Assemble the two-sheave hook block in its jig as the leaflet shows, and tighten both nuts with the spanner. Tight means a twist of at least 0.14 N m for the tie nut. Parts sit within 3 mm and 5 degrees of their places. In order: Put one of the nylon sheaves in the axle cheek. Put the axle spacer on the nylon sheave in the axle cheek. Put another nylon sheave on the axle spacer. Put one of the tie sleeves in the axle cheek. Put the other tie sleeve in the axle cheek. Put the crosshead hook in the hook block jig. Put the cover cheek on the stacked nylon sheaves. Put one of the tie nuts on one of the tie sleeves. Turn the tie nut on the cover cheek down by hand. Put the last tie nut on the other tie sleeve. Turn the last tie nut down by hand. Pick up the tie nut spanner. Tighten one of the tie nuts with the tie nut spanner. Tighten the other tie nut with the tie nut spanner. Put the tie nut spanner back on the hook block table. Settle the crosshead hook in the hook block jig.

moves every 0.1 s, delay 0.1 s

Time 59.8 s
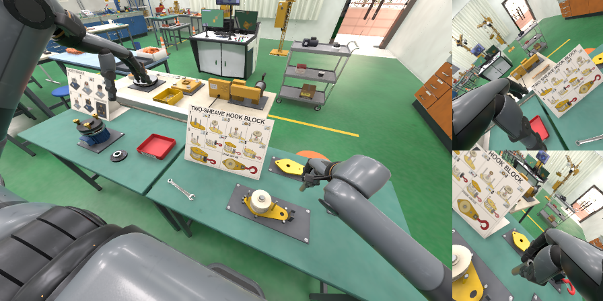C547 R571615322500600500520500598008t517532623i524555624m506559625r486543556e613594227 L436545357499600500459500409096t517513622i529394623m506393625r482393621e385558282

R448500508
R448501506
R448502504
R450503500e476506529
R453506496
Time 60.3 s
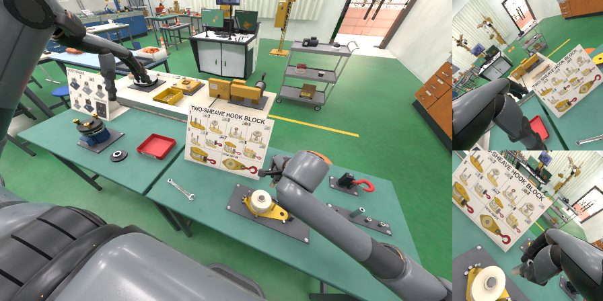C547 R543616325500600500520500598008t517532623i524555624m506559625r486543556e600600245 L436545357499600500459500409096t517513622i529394623m506393625r482393621e385558282

R461507495
R471505495
R483503496
R493501498
hold
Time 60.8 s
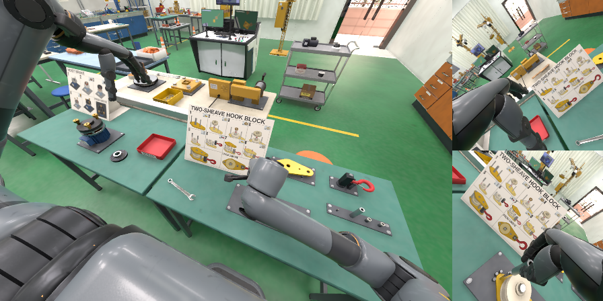C547 R527618323500600500520500598008t517532623i524555624m506559625r486543556e593602251 L436545357499600500459500409096t517513622i529394623m506393625r482393621e386558282

hold
hold
R501505501
R502510502
R502511502
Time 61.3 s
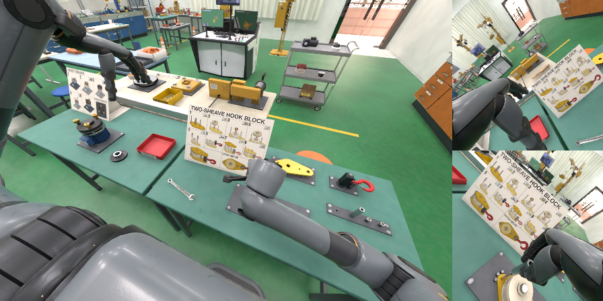C547 R528621324500600500520500598008t517532623i524555624m506559625r486543556e593602250 L436545357499600500459500409096t517513622i529394623m506393625r482393621e385558282

R501509501
R500507500
R500506500
R500504500
hold
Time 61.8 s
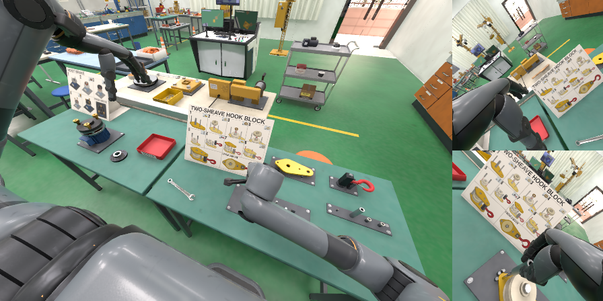C547 R528624324500600500520500598008t517532623i524555624m506559625r486543556e593603249 L436545357499600500459500409096t517513622i529394623m506393625r482393621e385558282

hold
hold
R500510499t501515495i500494498m500490495
R499521499
R499528499e502504492
R499529500e502503492
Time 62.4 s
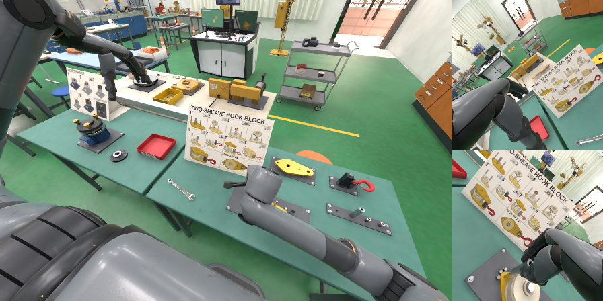C547 R528630324500600500520500598008t517532623i524555624m506559625r486543556e593605247 L436545357499600500459500409096t517513622i529394623m506393625r482393621e385558282

R499528500e501504492
R499525499
R500519499
R500512499
R500505500
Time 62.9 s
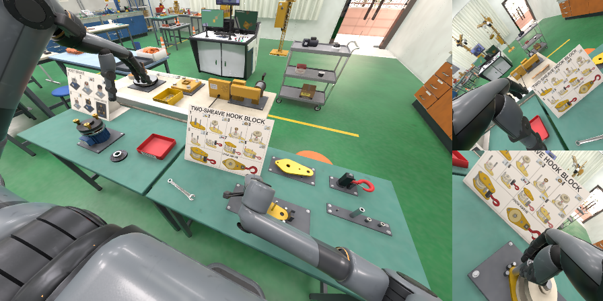C547 R527643324500600500520500598008t517532623i524555624m506559624r486543556e593606243 L436545357499600500459500409096t517513622i529394623m506393625r482393621e385558282

R500501500
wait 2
R500500500t500508498i500497499m500495498
Rt500501500i500499500m500499500
Rt500499500i500501500m500501500
Rt500499500i500502500m500502500
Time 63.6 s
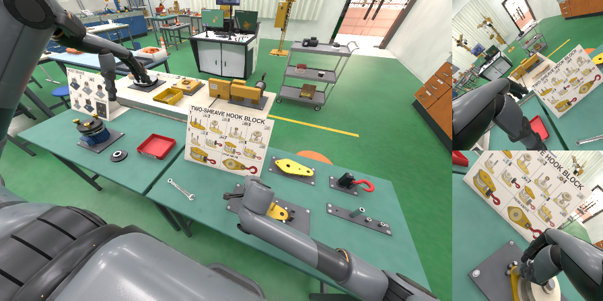C547 R527644324500600500520500598010t517531624i524556625m506559625r486543556e593607243 L436545357499600500459500409096t517513622i529394623m506393625r482393621e385558282

Rt500498500i500502500m500502500
Rt500498500i500503500m500503500
Rt500492500i501512500m500509500r500498504
Rt500491500i501513500m500510500r500497506
Rt500494500i501511500r500498507
Rr500499506
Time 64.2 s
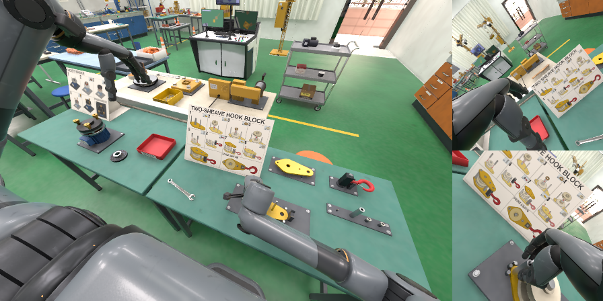C547 R527644324500600500520500598030t516522624i525568625m506570625r487541561e593607243 L436545357499600500459500409096t517513622i529394623m506393625r482393621e385558282

Rr500500505
hold
R500496500
R500490500
R500483500
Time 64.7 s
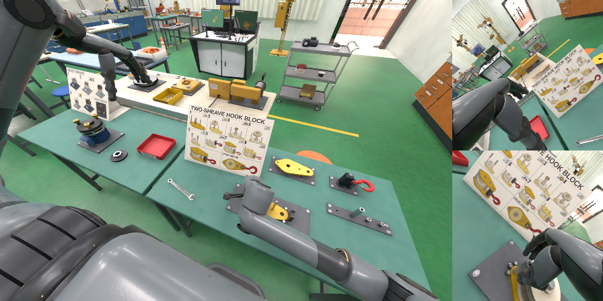C547 R527643324500600500520500598034t516521624i526571625m506572625r487540566e593606244 L436545357499600500459500409096t517513622i529394623m506393625r482393621e385558282

R501478500
R500481499
R500490500
hold
hold
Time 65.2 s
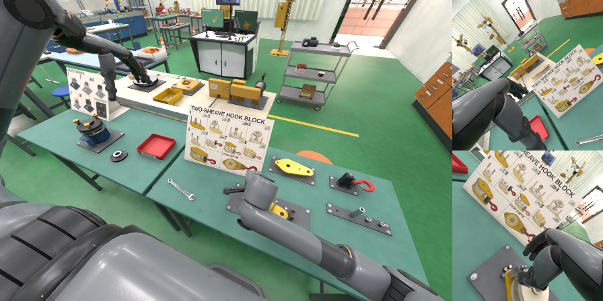C547 R527635324500600500520500598034t516521624i526571625m506572625r487540566e593606245 L436545357499600500459500409096t517513622i529394623m506393625r482393621e385558282

hold
R510495498e510496496
R522489496e518493491
R535485494e525490483
R544484493e529488476
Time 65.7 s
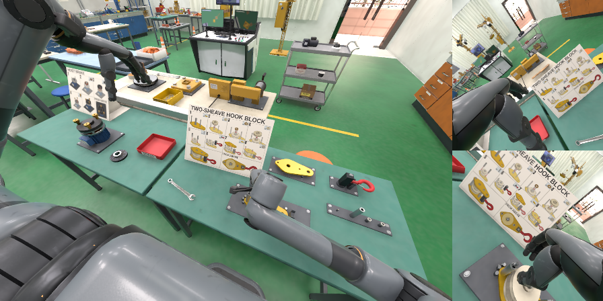C547 R536631322500600500520500598034t516521624i526571625m506572625r487540566e599603241 L436545357499600500459500409096t517513622i529394623m506393625r482393621e386558282

R550488493e531485470
R552494492e530484466
R552498492e528482464
R552499492e525480463
R553500493e522477464
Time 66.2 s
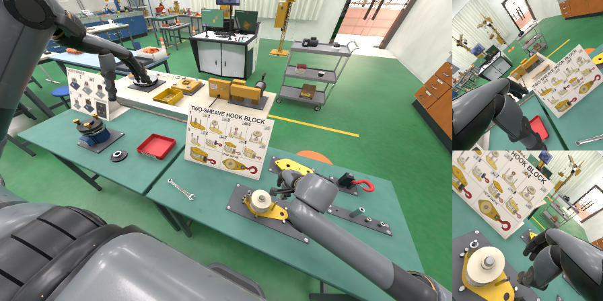C547 R563628318500600500520500598034t516521624i526571625m506572625r487540566e614594223 L436545357499600500459500409096t517513622i529394623m506393625r482393621e385558282

R553501492e520475465
R553500492
R552500492
R553501492
R552501492
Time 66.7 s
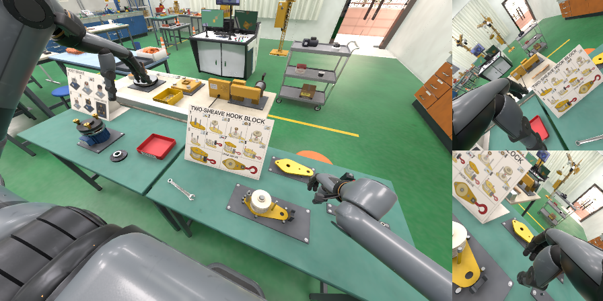C547 R591628313500600500520500598034t516521624i526571625m506572625r487540566e622579206 L436545357499600500459500409096t517513622i529394623m506393625r482393621e385558282

R553500492
R553501492e506470481
R553503492e505470485
R552505493
R549511493
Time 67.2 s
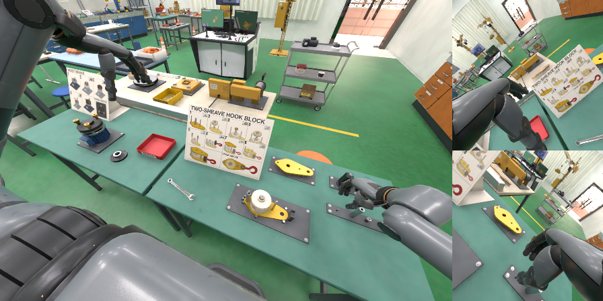C547 R619629309500600500520500598034t516521624i526571625m506572625r487540566e625564196 L436545357499600500459500409096t517513622i529394623m506393625r482393621e385558282

R544514493
R534514494
R523510496
R511505499
R504502500
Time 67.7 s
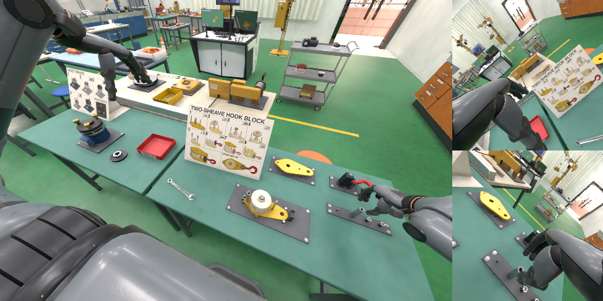C547 R635634306500600500520500598034t516521624i526571625m506572625r487540566e625563195 L436545357499600500459500409096t517513622i529394623m506393625r482393621e385558282

hold
hold
R499509499
R499517499
R499519500
R499517501
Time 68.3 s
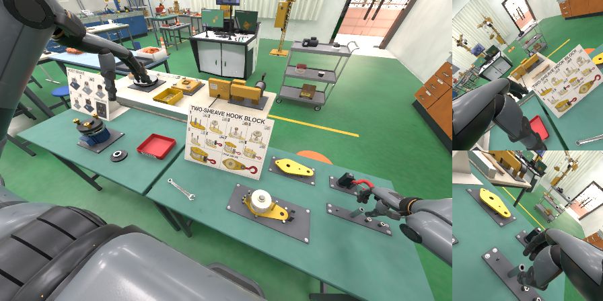C547 R635639306500600500520500598034t516521624i526571625m506572625r487540566e625567196 L436545357499600500459500409096t517513622i529394623m506393625r482393621e385558282

R500515500
R500513499
R500507500
hold
hold
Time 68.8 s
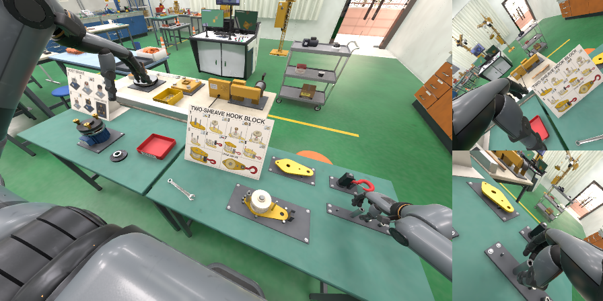C547 R635645306500600500520500598034t516521624i526571625m506572625r487540566e624570197 L436545357499600500459500409096t517513622i529394623m506393625r482393621e385558282

R500500500
Rt500504500i500498500m500497500
Rt500506500i500495500m500495500
Rt500506500m500495500
Rt500505500i500495500m500494500
Rt500505500i500495500m500494500
Rt500505500i500495500m500494500
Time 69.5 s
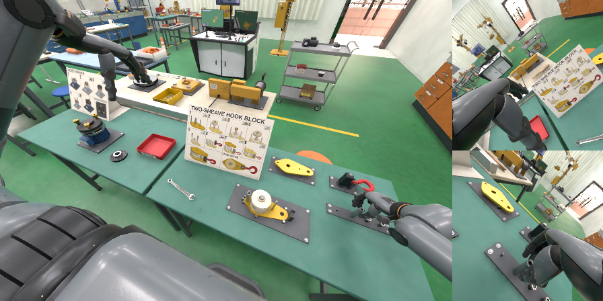C547 R635645306500600500520500598021t517528624i525566625m506565625r487540566e624570197 L436545357499600500459500409096t517513622i529394623m506393625r482393621e385558282

Rt500505500i500495500m500494500
Rt500505500i500495500m500494500
Rt500500499i500495500m500499499
Rt500500499i500495500m500500499
Ri500495500
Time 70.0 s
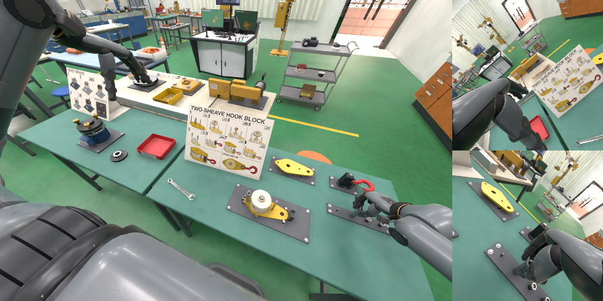C547 R635645306500600500520500598012t516531624i525558625m506561625r487540566e624570197 L436545357499600500459500409096t517513622i529394623m506393625r482393621e385558282

Ri499495500
Rt501503499i500499499m500498499
Rt501509498i500497498m500496498r500500499
Rt501513497i500496498m500494498r500500497
hold
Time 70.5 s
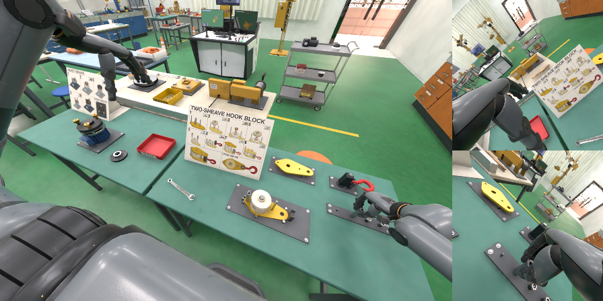C547 R635645306500600500520500598009t517532623i524555624m506560624r487540566e624570197 L436545357499600500459500409096t517513622i529394623m506393625r482393621e385558282

Rt501510498m500494498r500500497
Rm500493497r500500497
R500498500
R500492500r500500497
R499483500
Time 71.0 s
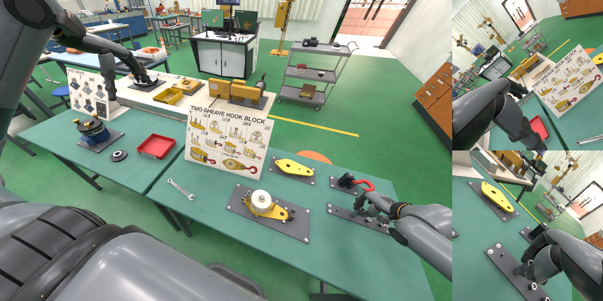C547 R635645306500600500520500598008t517533624i524554624m506561625r487541561e624570196 L436545357499600500459500409096t517513622i529394623m506393625r482393621e385558282

R497471500t500509497r500500497
R492461500t500510497
R480458501t500512496i500496498m500492496r500501498
R467460502t501513496i500495498m500491496
R458468502t501514495r500501499
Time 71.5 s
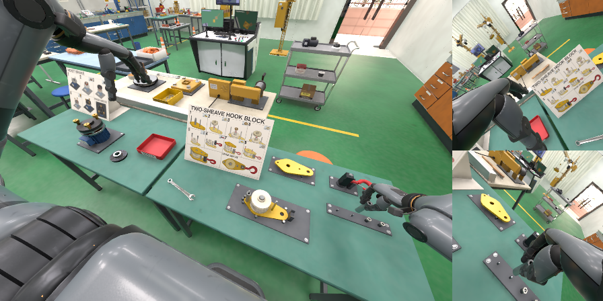C547 R629627306500600500520500598007t517534623i524554624m506561625r487541558e625559194 L436545357499600500459500409096t517513622i529394623m506393625r482393621e385558282

R453475503500499500500r500501499
R449484504r500501499
R447493504500499501500
R446498503
R445499503500499500500e498527522
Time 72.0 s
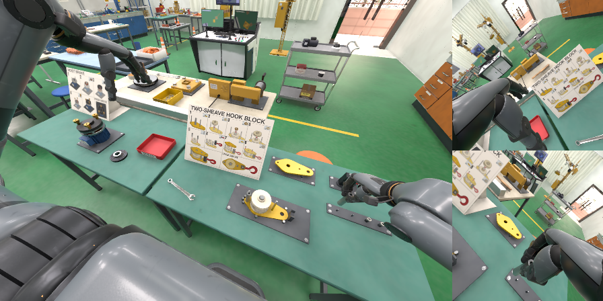C547 R603618309500600500519500598006t517534623i524553624m506561625r486542557e626566199 L436545357499600500459500409096t517513622i529394623m506393625r482393621e385558282

R445499504500499500500
R445499504
R445499504500499501500
R446499504
R448499503500499500500
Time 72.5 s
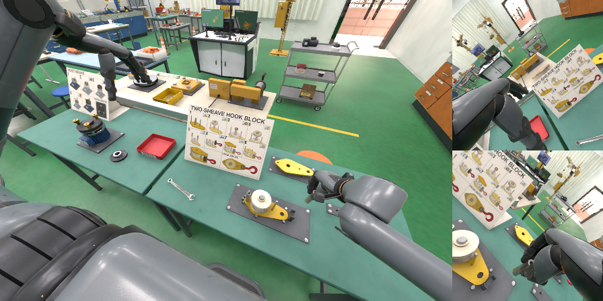C547 R573618311500600500518500598006t517534623i524553624m506561625r486542557e621583215 L436545357499600500459500409096t517513622i529394623m506393625r482393621e385558282

R451499503
R461498502500499500500
R473499501
R487500500m500490496
R496500500
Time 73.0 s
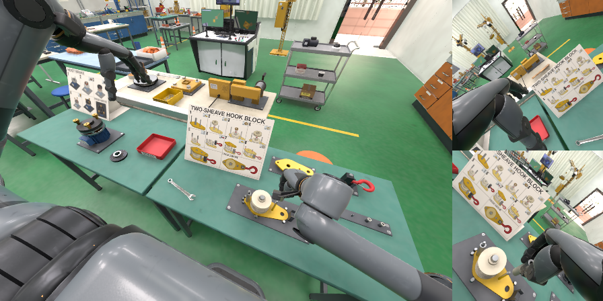C547 R553618312500600500517500599006t517534623i524553624m506561625r486542557e615592229 L436545357499600500459500409096t517513622i529394623m506393625r482393621e386558282

hold
hold
R501505500
R502511501
R502512500
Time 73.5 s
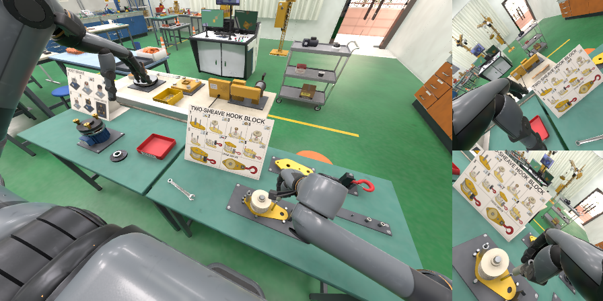C547 R553619313500600500517500599006t517534623i524553624m506561625r486542557e614592228 L436545357499600500459500409096t517513622i529394623m506393625r482393621e385558282

R501510500e501499497
R500509500
R500507500
R500505500
R500501500t500512496i500497499m500489495
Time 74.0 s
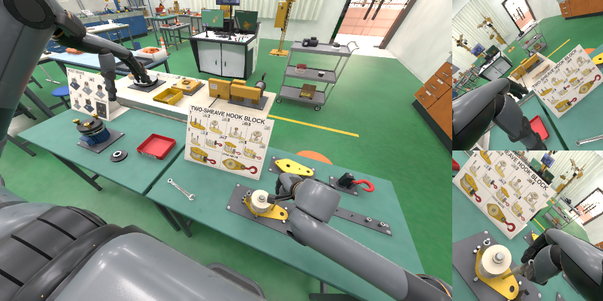C547 R553625313500600500517500599006t517534623i524553624m506561625r486542557e614592227 L436545357499600500459500409096t517513622i529394623m506393625r482393621e385558282

hold
hold
R500506500500504500500
R500513500500509500500
R500520500499514500500
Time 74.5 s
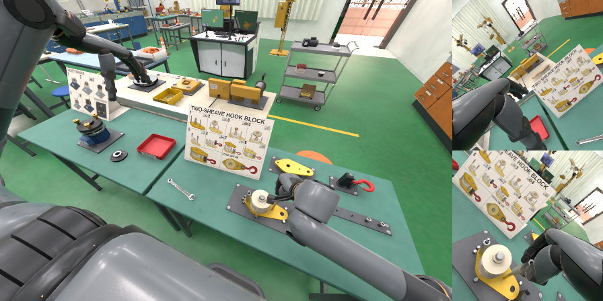C547 R553627313500600500521500598007t516534623i524554624m506561625r486542557e613595227 L436545357499600500459500409096t517513622i529394623m506393625r482393621e385558282

R499524500500517500500
R500528499500518500500
R500527500500517500500
R501521500500515500500
R501516499500511500500e491508503
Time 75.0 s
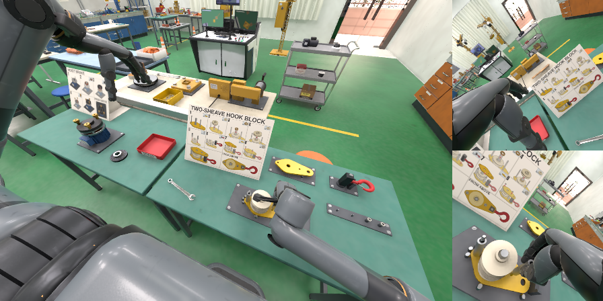C547 R552639313500600500549500587007t517534623i524553624m506560625r486542557e604604228 L436545357499600500459500409096t517513622i529394623m506393625r482393621e385558282

R501512499e496503502
R501510499e499500500
R501507499500500500500
hold
hold
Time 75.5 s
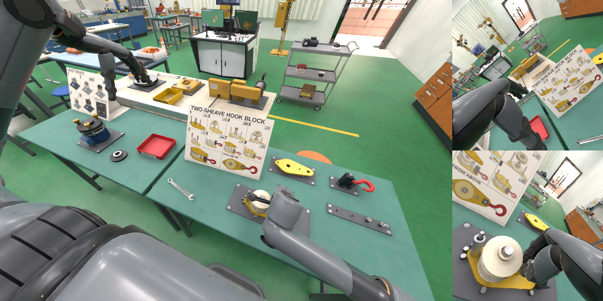C547 R552644313500600501555500583007t517534623i524553624m506560624r486542557e603605228 L436545357499600500459500409096t517513622i529394623m506393625r482393621e385558282

Rt500510497i500498499m500492496
Rt500503499i500499500m500497499
Rt500499500i500501500m500501500
Rt500499500i500501500m500501500
Rt500498500i500502500m500502500
Rt500498500i500503500m500502500
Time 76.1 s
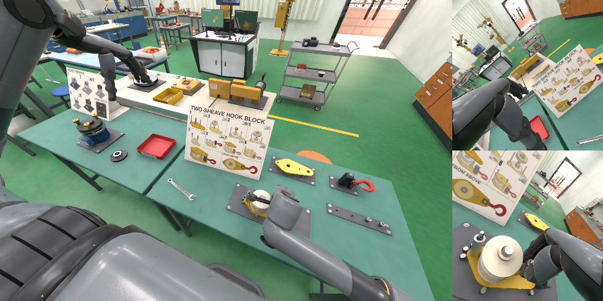C547 R553644313500600501555500583010t517532623i524555624m506562625r486542557e603605228 L436545357499600500459500409096t517513622i529394623m506393625r482393621e386558282

Rt500494500i501509500m500506500r500499502
Rt500489500i502517500m500510500r500499505
Rt500492500i502519500m500508500r500499505
Ri501510501m500504500r500499506
Ri500502501r500499505
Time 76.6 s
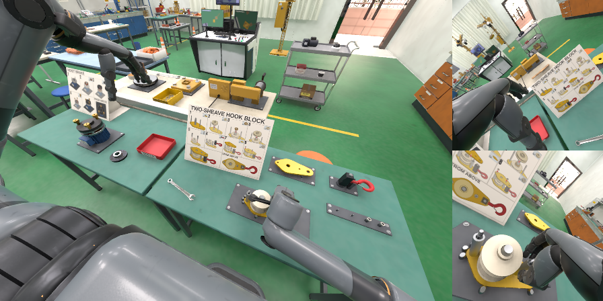C547 R553645313500600500555500583034t517522623i526573624m506572625r487541561e603604228 L436545357499600500459500409096t517513622i529394623m506393625r482393621e385558282

Rr500499504
R500498500i500498500
R500493500r500500501
R500486500r500500501
R500480500
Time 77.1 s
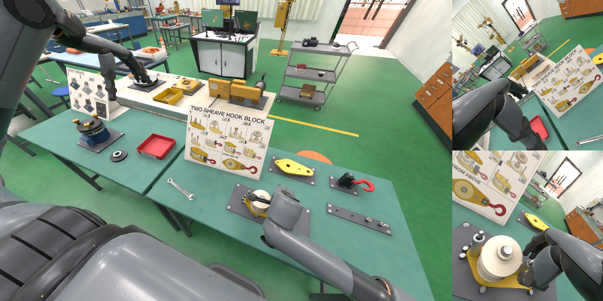C547 R553643313500600500555500583034t517522623i526572625m506572625r487540566e603604229 L436545357499600500459500409096t517513622i529394623m506393625r482393621e385558282

R500478500
R500486500
R500495500
hold
hold
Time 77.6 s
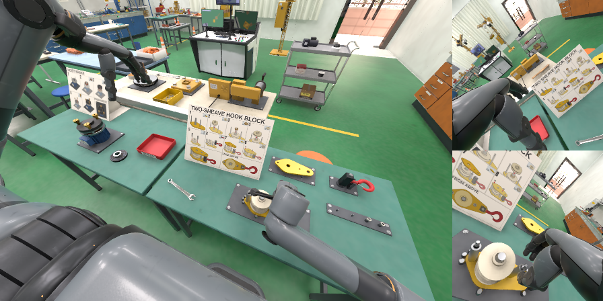C547 R553636313500600500555500583034t517522623i526572625m506572625r487540567e604604230 L436545357499600500459500409096t517513622i529394623m506393625r482393621e385558282

hold
Rt500496501i501505501m500496498
Rt500486502i502516502m500483487
Rt500474501i503526501m500474470
Rt500471498i502526498m500477461
Rt500478497i502518497m500489468
Rm500497480
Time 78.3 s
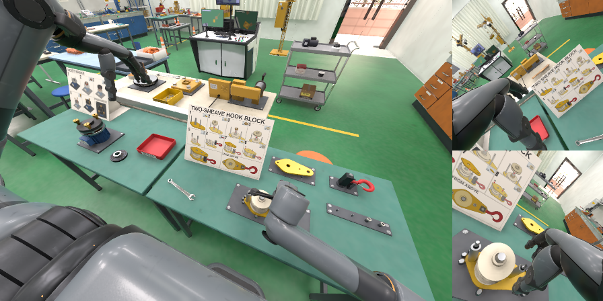C547 R553636313500600500555500583061t517495624i528600626m506544590r487540567e604604230 L436545357499600500459500409096t517513622i529394623m506393625r482393621e385558282

hold
Rm500500495
Rt500504501i500499500
R508498502t500513502i499493501
R518495506t500518502i499488501
